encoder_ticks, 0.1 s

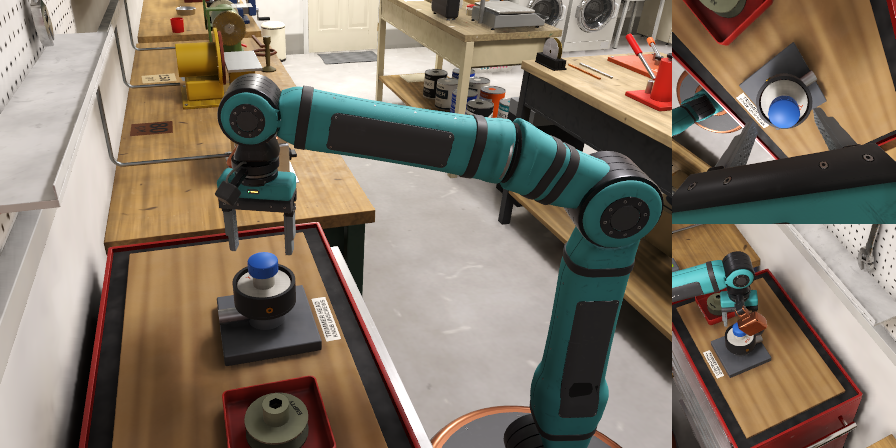R joints 36 -3 84 0 100 97, 504 -323 186, -1 0 -100, 73 -68 0, 79. Camera 865 382 687, -50 -70 -51, -81 58 1
2457,2013,2998,2046,3181,3151,79

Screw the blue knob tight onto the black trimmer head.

2458,2023,2953,2045,3217,3025,79
